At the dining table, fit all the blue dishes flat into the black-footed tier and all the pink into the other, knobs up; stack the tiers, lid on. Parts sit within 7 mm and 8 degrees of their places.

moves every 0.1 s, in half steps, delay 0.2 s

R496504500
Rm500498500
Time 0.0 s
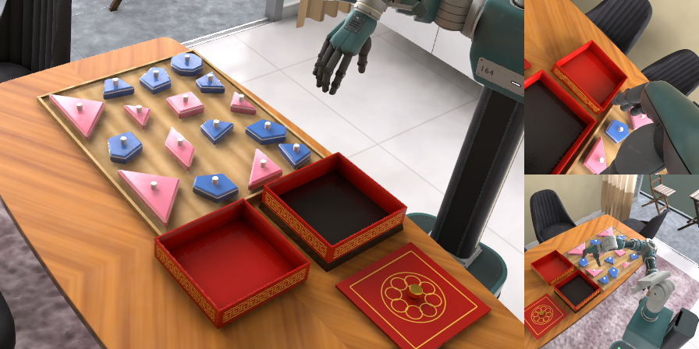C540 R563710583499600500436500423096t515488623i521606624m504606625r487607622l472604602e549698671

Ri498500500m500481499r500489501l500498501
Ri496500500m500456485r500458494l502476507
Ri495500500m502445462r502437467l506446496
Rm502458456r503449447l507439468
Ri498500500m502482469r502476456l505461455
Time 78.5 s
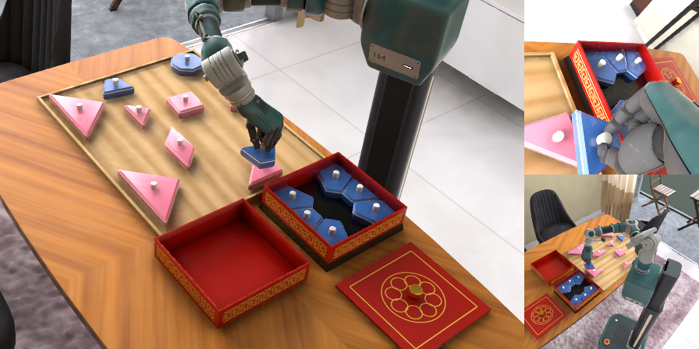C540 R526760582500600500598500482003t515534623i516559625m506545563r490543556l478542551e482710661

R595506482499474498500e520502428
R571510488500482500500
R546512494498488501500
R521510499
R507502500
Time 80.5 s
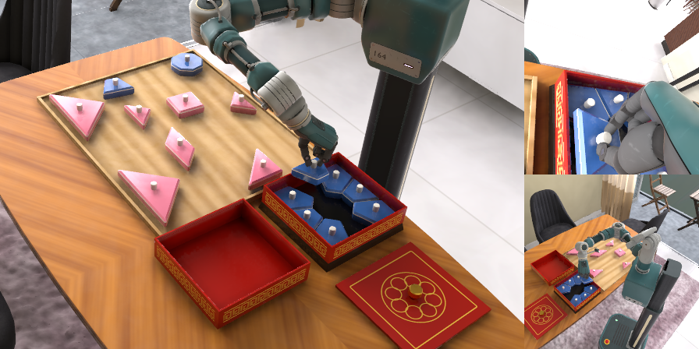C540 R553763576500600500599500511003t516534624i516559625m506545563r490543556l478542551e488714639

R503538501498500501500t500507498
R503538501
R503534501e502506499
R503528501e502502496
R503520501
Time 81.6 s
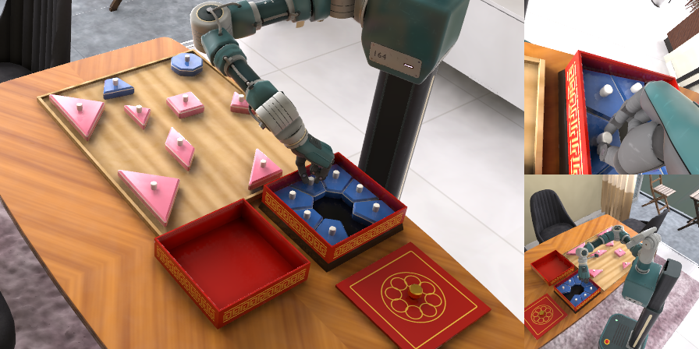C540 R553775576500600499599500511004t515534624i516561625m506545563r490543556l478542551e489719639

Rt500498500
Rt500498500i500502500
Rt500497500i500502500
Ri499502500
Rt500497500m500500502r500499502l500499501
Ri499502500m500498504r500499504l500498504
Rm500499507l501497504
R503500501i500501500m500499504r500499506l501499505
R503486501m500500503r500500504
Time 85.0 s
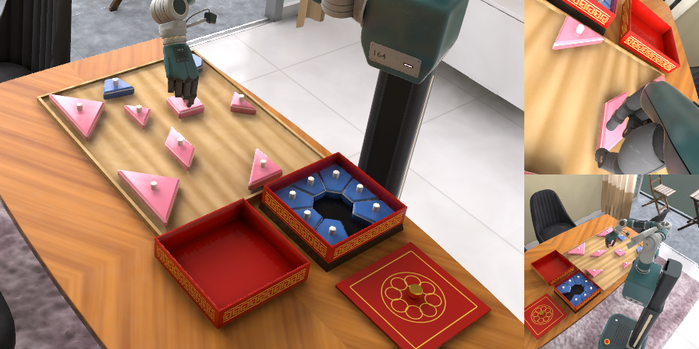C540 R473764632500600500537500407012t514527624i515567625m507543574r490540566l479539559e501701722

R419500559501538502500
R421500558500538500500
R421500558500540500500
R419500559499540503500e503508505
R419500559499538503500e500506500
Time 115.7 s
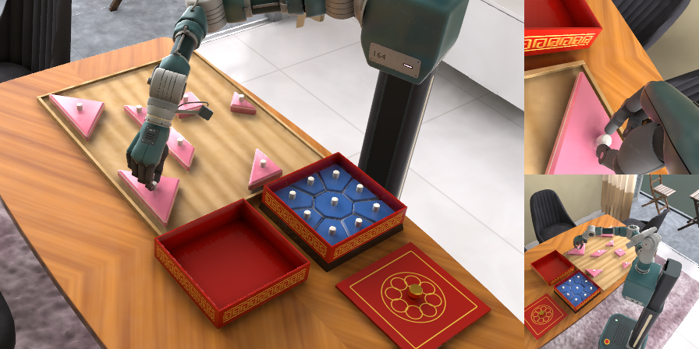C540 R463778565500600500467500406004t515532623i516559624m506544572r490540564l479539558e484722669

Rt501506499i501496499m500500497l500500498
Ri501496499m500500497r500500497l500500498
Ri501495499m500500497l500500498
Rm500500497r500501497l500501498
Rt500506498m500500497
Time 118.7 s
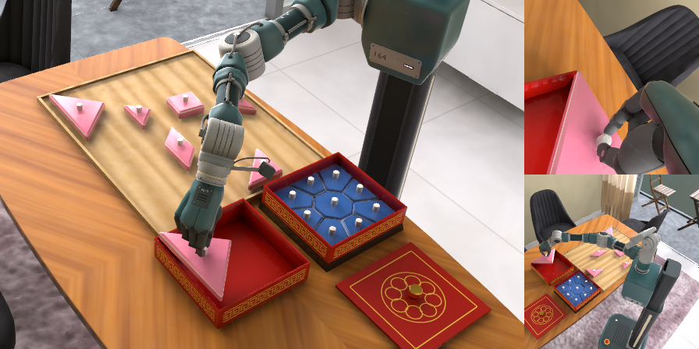C540 R494764503500600500467500406003t515533624i516559624m506545563r490542556l478542551e507718609

hold
R506500501497504499500
R506502501494506499500
R504510502496506500500
R501516502496504500500
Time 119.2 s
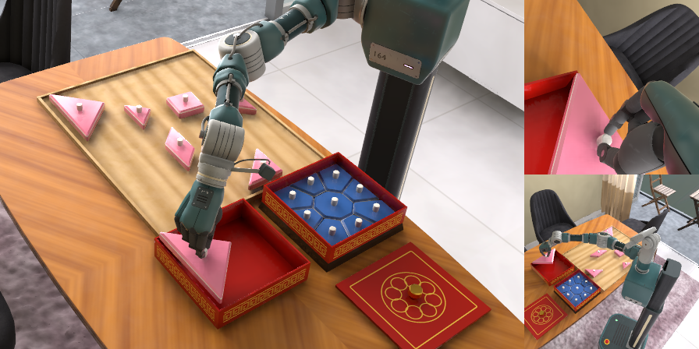C540 R495765503500600499465499406003t515533624i516559624m506545563r490542556l478542551e507719610

R501526502
R501532502
R504536502500502500500
R503536501e507506496
R503532501
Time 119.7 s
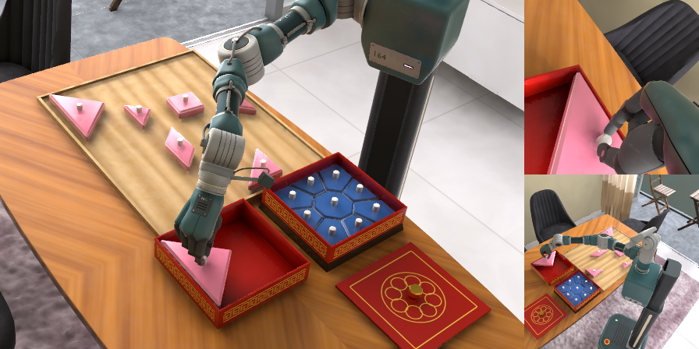C540 R494771503500600497463497407003t515533624i516559624m506545563r490542556l478542551e507722610

R503524501t502506498
R504516502
R504510502
R503506501
hold
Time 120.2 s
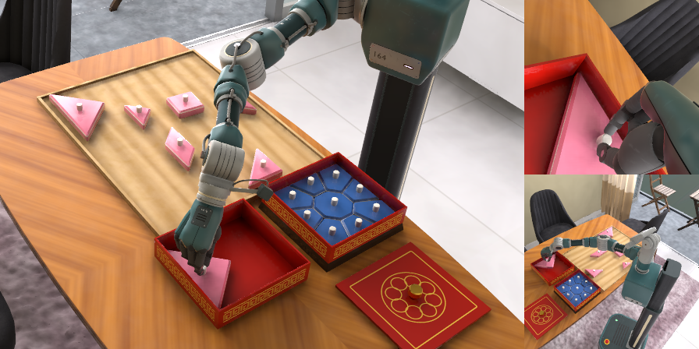C540 R495777503500600497462497407003t515533623i516558624m506545563r490542556l478542551e508724610

hold
R503500501
hold
hold
hold
R503500501
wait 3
Ri501495499
Rt500503499i500498499
Rt500499500i500500499
Ri500501500
Rt500498500i500502500
R504492502
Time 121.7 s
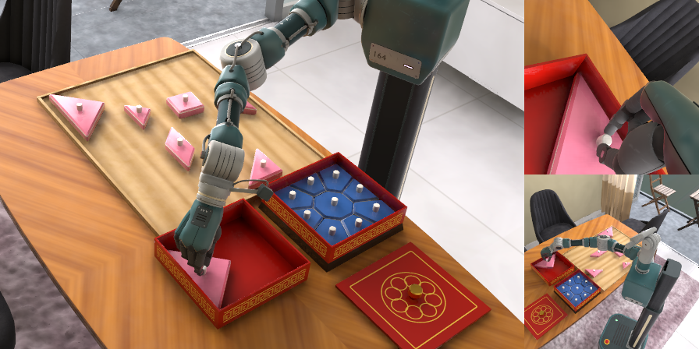C540 R494777503500600497462497407005t515532624i516559624m506545563r490542556l478542551e509724610

R504482502t501500500
R500464504t500498500i499504500m500499503r500499502l500499502
R497448507t500497501i499505501m500498504r500499504l500499503
R486446523500506500500m500499507r500497505l501498506
R472462544500512500500i500503501m500500504r500499506l500499504
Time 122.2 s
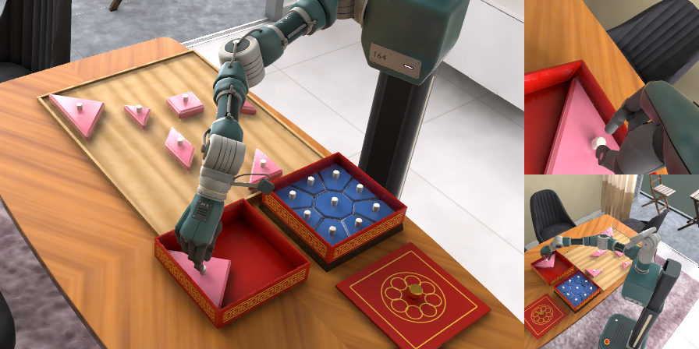C540 R494772503500600497462497407008t515530624i516562624m506544564r490542557l478541552e508723610

R458480568500516500500t500499500m500500503
R448492581503520501500m500500502r500501503l500500502e449492569
R443498589503522501500m500500502r500500502e451492575
R440500591500524500500m500500502r500500502e454492577
R441502593502524499500m500500502l501500501
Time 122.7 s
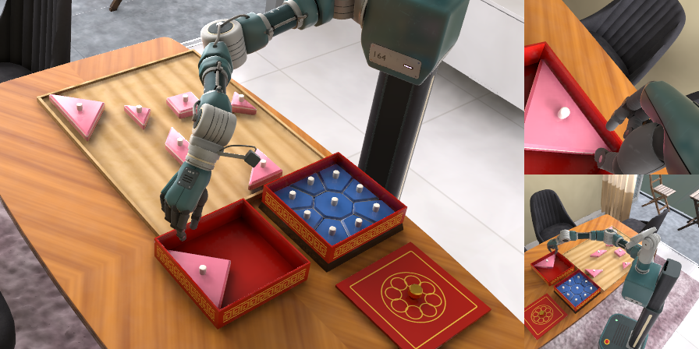C540 R483765521499600497449497414013t515527624i515567625m507543571r490541564l478540557e494720627

R441500593502524499500m500500502
R441500593503524501500m500500502l500500501
R439502594503524501500l500499501
R439500594502522499500m500501501
R441500593500522500500
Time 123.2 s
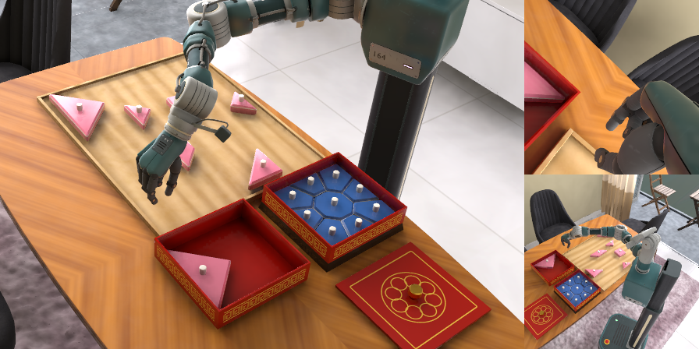C540 R468765543499600498433498426013t515527624i515567625m507543573r490540566l479540559e487719644

R441500593501524502500e487484568
R441500593503524501500e490480566
R438498592502524499500
R439500594500524500500
R439500594500524500500
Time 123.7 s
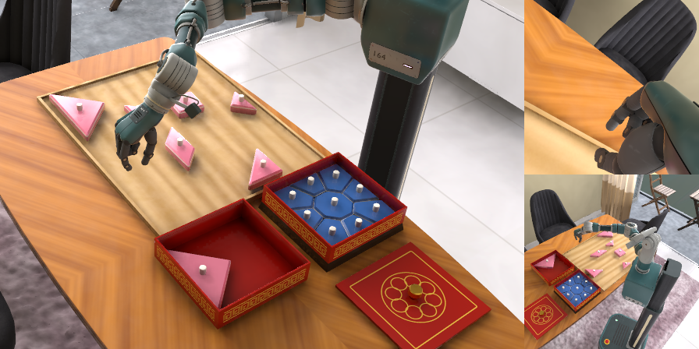C540 R450765570499600499417499444013t515527624i515567625m507544574r490540566l479539559e483716667

R441500593502524499500
R441500593502524499500
R441500593502522499500
R439500594501522502500
R441498593501524502500
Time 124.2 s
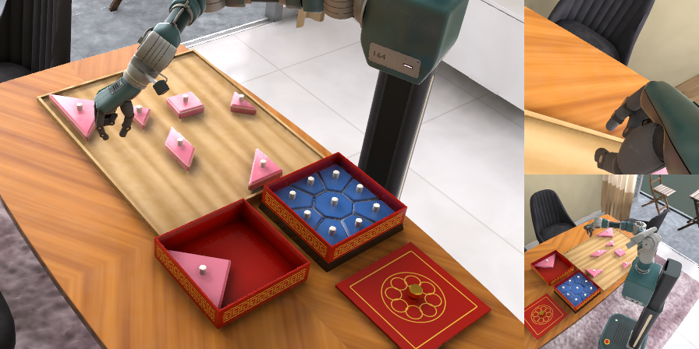C540 R434765595500600499407500463013t515527624i515567625m507544574r490540566l479539559e484714683

R441500593500524500500
R441500593500524500500
R441500593502524499500
R443500592502524499500
R447504584500522500500
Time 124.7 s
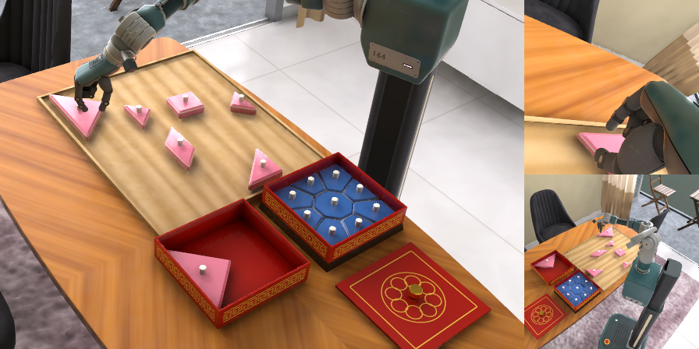C540 R419765617500600500402499482013t515527624i515567625m507544574r490540566l479539559e486712692

R454512573501518502500
R468522554501514502500
R483530530e497494499
R496524512e497494495
Re498498497
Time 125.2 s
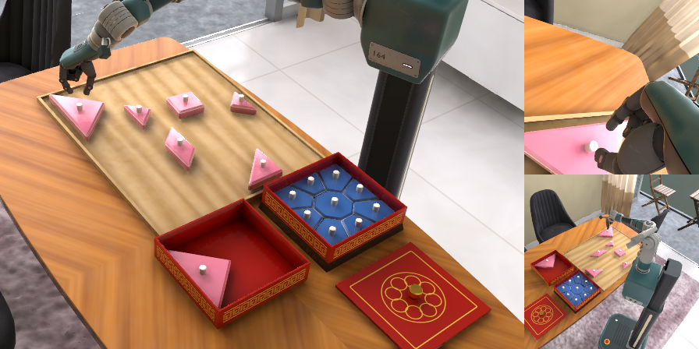C540 R407768635500600500400500498013t515527624i515567625m507544574r490540566l479539559e487710697

hold
hold
R503502501
R504508500
R504514500t500501500i500499500
R506522498t500500501
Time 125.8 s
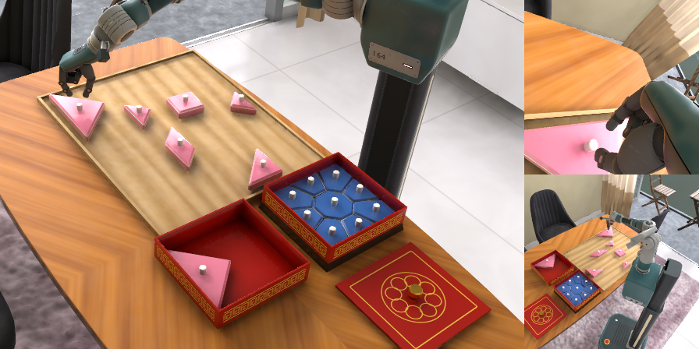C540 R406770636500600500400500498013t515527624i515567625m507544574r490540566l479539559e487710697

R504528500t499500500i499500500
R504528500t500505499i500495499r500500499
R503526501t500504500i500497500r500500501
R504518502t500503499r500499500
R503512501t501506499i501495499m500500498r500500498l500501498
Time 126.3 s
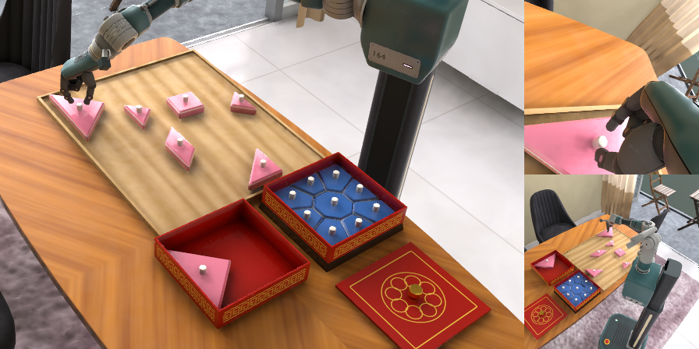C540 R407777635500600500400500498009t515530624i515564625m507544574r490540565l479539559e487711696

Rt500501500i500499500m500500501r499500500l501500500
R503502501t500504499i500496499m500500499r500501499l501500500
Rt501506498i501494498m500500497r500500497l500500498
Ri501494498r500500497l501500497
R503500501t500506499m500500497r500500497
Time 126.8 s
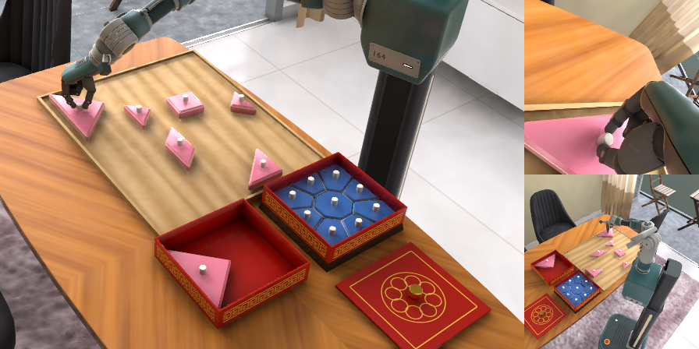C540 R407779635500600500400500498004t515533624i516560625m507544573r490540565l479539559e487712696

Rm500500497r500500497l501501498
Rm500500497l500500498
Rt500506498i500495499m500500497r500500497l500500498
Rm500500497r500501497l500500498
hold
R503498501t501507498i501494498m500500497r500501498l500501498
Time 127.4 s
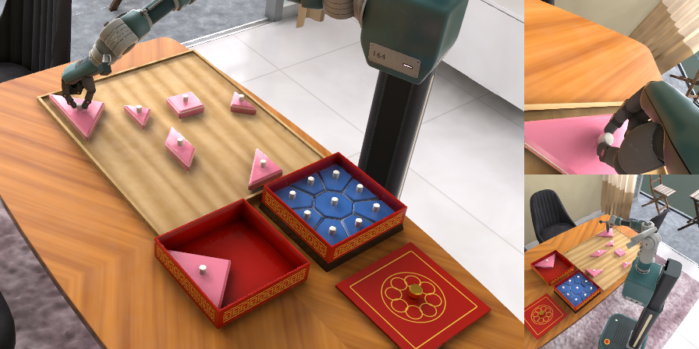C540 R407779635500600500400500498003t515534624i516560625m507544567r490540559l479539554e487712696

R503492501500502500500
R503480501
R503464501m500501499r499501499l500501499
R506442498500498500500
R512424490500496500500
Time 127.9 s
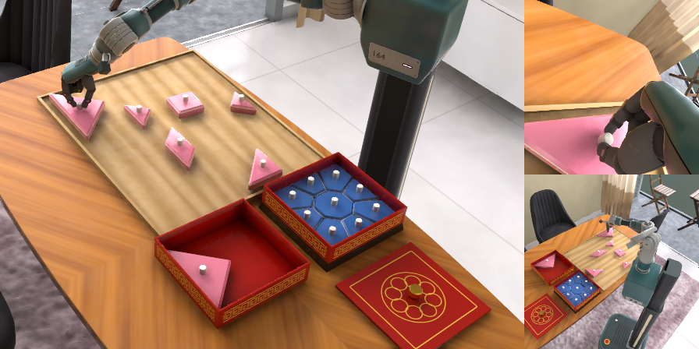C540 R407777635500600500400500499003t515534624i516560625m507544564r490541557l478541552e487711696

R530428469500490500500r500501499
R546444446500482500500
R562466429500476500500
R568482418500472500500
R575494414499472498500
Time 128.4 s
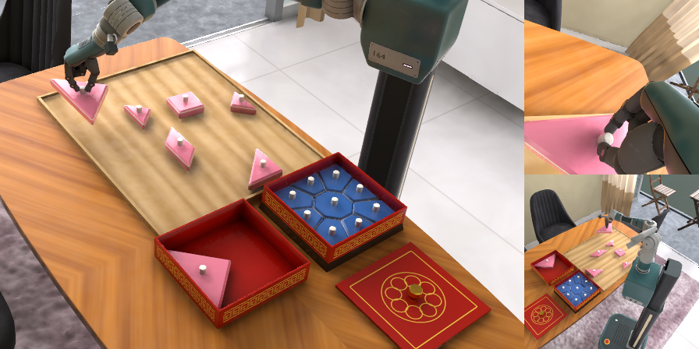C540 R413760627500600500401500490003t515534624i516560625m507545563r490542556l478541551e487708698

R576498411499472498500
R575500414500470500500
R575500414500470500500
R575500414500470500500e491504463
R576498411500470500500
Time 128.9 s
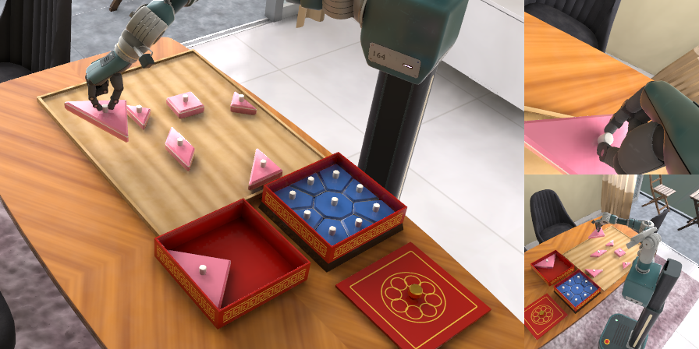C540 R430759607500600500406500467003t515534624i516560625m507545563r490543556l478541551e486710692

R576498411500472500500
R577500412499472498500
R575500414497470499500
R575500414498470501500
R577500412500472500500e498506437
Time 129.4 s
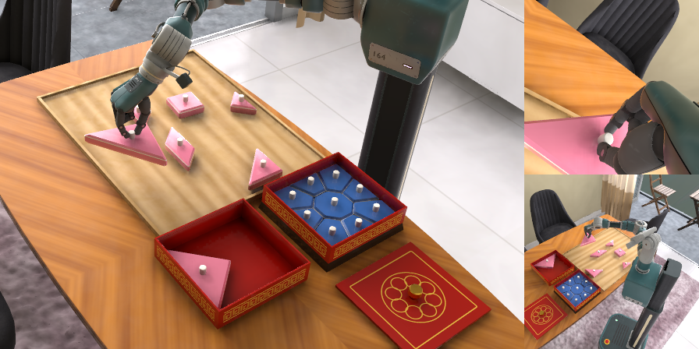C540 R450759583500600500418500443003t515534624i516560625m507545563r490543556l478541551e483713680

R577498412500472500500e499500429
R577498412500470500500
R576500415500470500500
R575498414499470498500
R575498414497472499500
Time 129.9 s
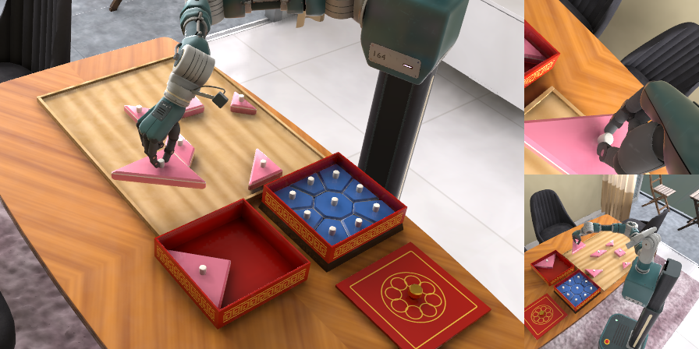C540 R469759560500600500436500423003t515534624i516560625m507545563r490543556l478541551e483716662

R577498412498472501500
R578500414498472501500e523500418
R576500415500470500500e528496418
R576500415500470500500e534496416
R575498414498470501500e540496415
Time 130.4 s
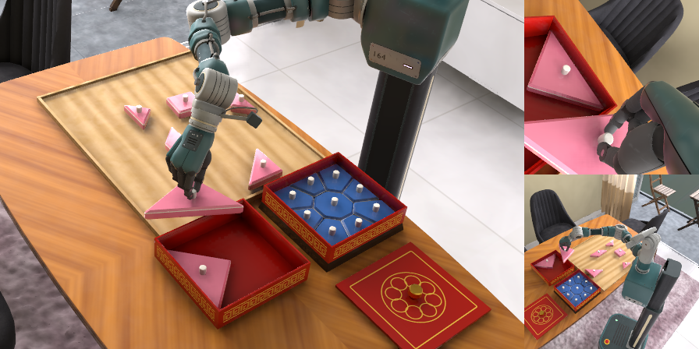C540 R488759537500600500458500409003t515534624i516560625m507545563r490543556l478541551e487718641

R575500414498472501500e546494416
R575500416498472501500
R574500419500472500500
R567504426499474498500
R557510437497478499500
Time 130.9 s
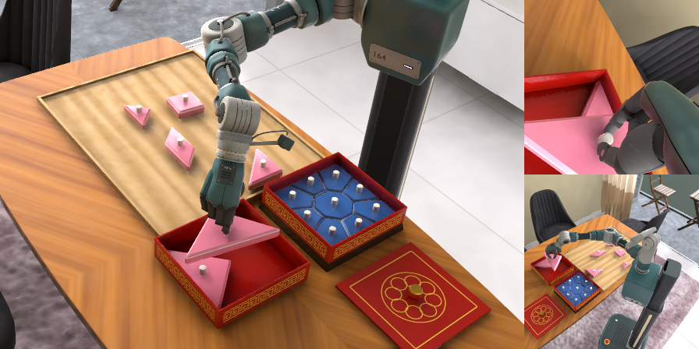C540 R507759514500600500484500401003t515534624i516560625m507545563r490543556l478541551e499718619

R538520459498486501500
R521526481498494501500
R508518495
R504506500
hold
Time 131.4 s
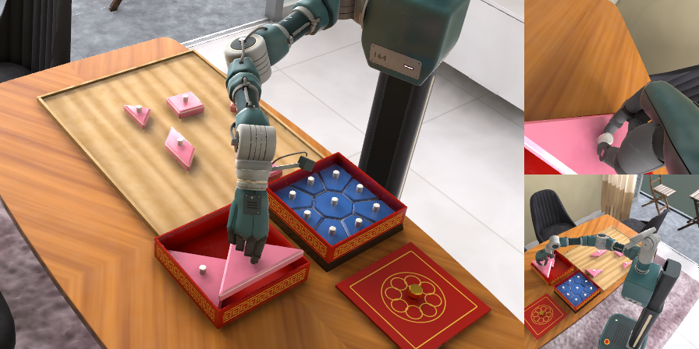C540 R520764499500600500501500400003t515534624i516560625m507545563r490543556l478541551e511720606

hold
R504502502500498500500
R505504504501498497500
R503510505501498497500
R503518505
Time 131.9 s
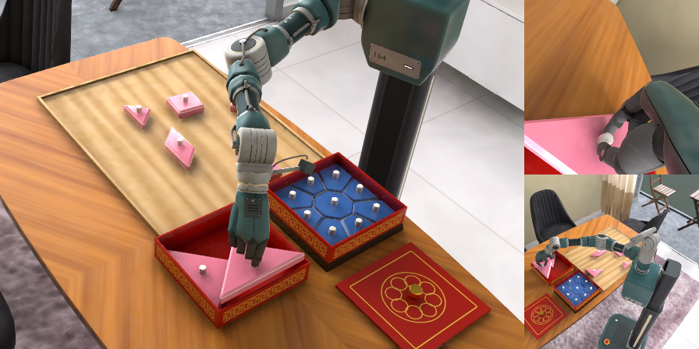C540 R520764499501600500502500400003t515534624i516560625m507545563r490543556l478541551e511720606

R504528502500498500500
R504536502
R503538501
R501538502
R503534501
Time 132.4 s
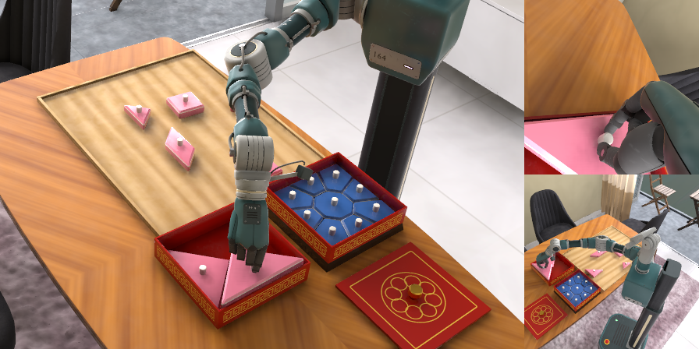C540 R520771500502600500503500400003t515534624i516560625m507545563r490543556l478541551e512724606

R504528502
R504520502e503498498
R503512501
hold
hold
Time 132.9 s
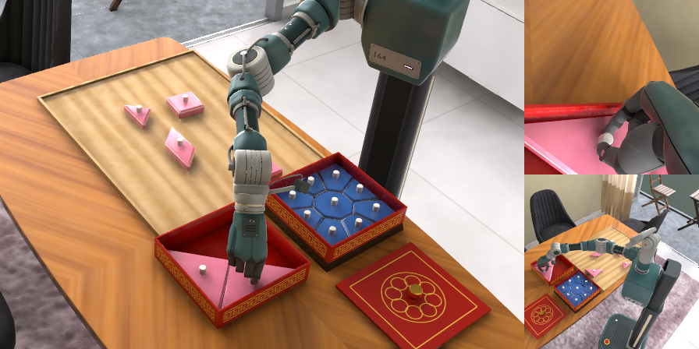C540 R520778500502600500503500400003t516534624i516560625m507545563r490543556l478541551e513727606

hold
R503504501t500503499i501497499
Rt500501500i500500501
Rt500499500i500501500
Rt500498500i499502500
Rt500498500
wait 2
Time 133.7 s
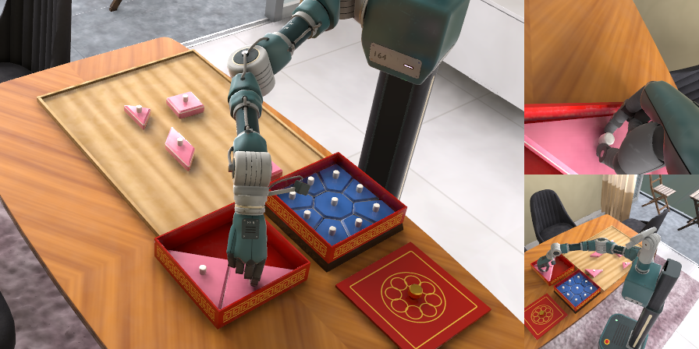C540 R520779500502600500503500400005t515532624i516561625m507545563r490543556l478541551e513727606

Rt500498500i500502500m500500503r500498503l501498502
R501492502m500499507r500498506l501498505
R501480502t500498500i500503500m499499504r500499505l500499504
R502462503t500497501i500503501m499499506r500500503l500499503
R503448505m499500505r500500502l500500502
R505444518m500500505r500500502
R504454540t500499500r500500502l501500502
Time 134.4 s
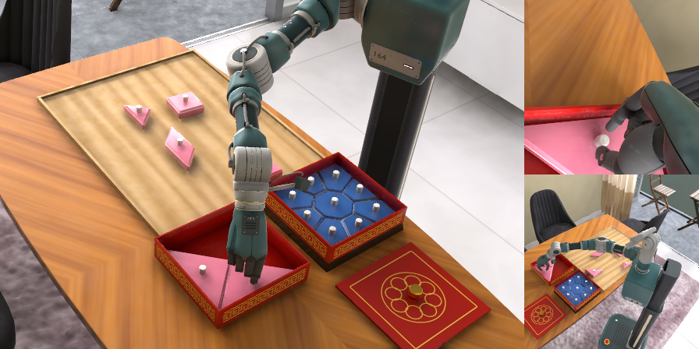C540 R520775500502600500503500400010t515529624i516565625m506544569r490541561l478540555e512725607

R505474566m500500502r500500502
R506488587r500500502l500500502e438494571
R507498600500502500500r500500502l500500502
R508500604
R509504606
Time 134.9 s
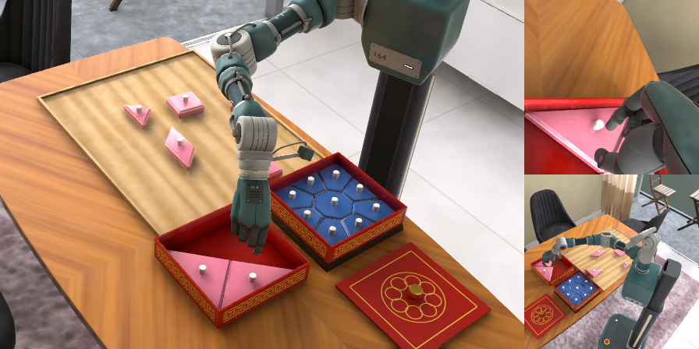C540 R521765513501600500503500400013t515527624i516567626m506544574r490541564l479539558e501722618

R508502604503500501500
R508502604
R506502606
R507502607
R506502606501500502500e478482588
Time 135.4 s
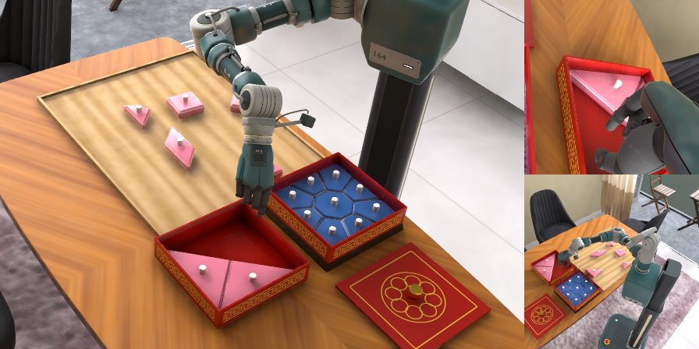C540 R523764543501600499502499400013t515527624i516567626m506544574r490541566l479539560e487723646

R508504604
R508502604
R508502604
R508502604
R507508596502502499500
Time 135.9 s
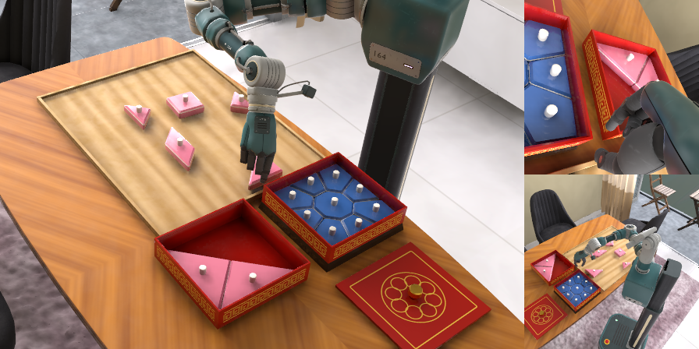C540 R524765569500600499501499400013t515527624i516567626m506544574r490541566l479539560e484721666

R505518582
R505526556501500502500
R503530531
R503526512
hold
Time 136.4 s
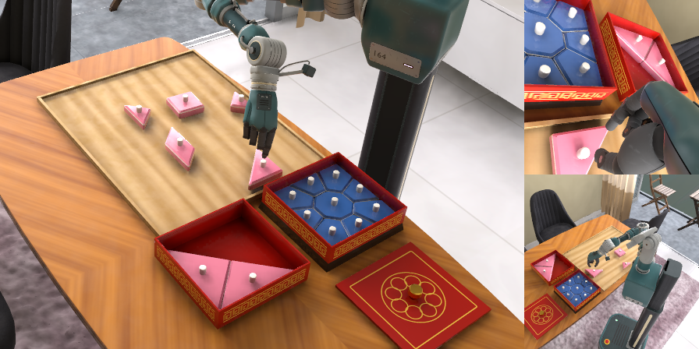C540 R525767591500600499501499400013t515527624i516567626m506544574r490541566l479539560e485716688

hold
hold
R503508501
R503516501
R503526501
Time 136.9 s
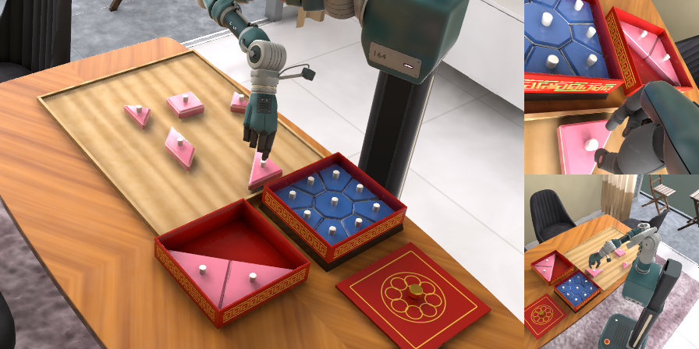C540 R526770593500600500501500400013t515527624i516567626m506544574r490541566l479539560e486716689

R503530501t500502500i500499500
R503530501
R503526501t500503500i500496500
R503520501t500503499i500495499
R503512501t500507498i500491497m500500498r500500498l500500498
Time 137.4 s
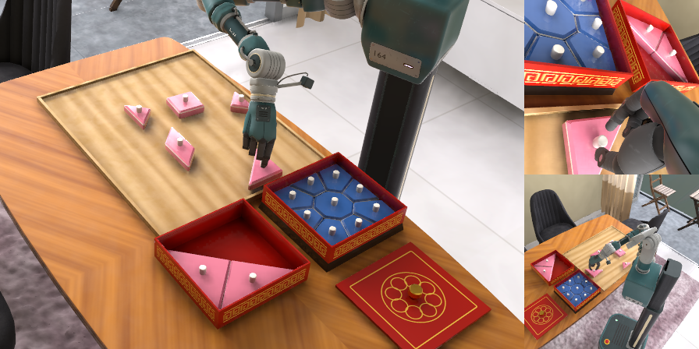C540 R526777593500600500501500400011t515529624i516565626m506544574r490541566l479539560e486719689

Rt500501500i500498499m500500499r500499500l501500500
Rt500503499i500496499m500500499l500500499
Rt501506499i501494499m500500497r500500497l501500498
Rr500500497
R503504501m500500497r500500497l501501497
Rt501506498i501494498m500500497r500500497
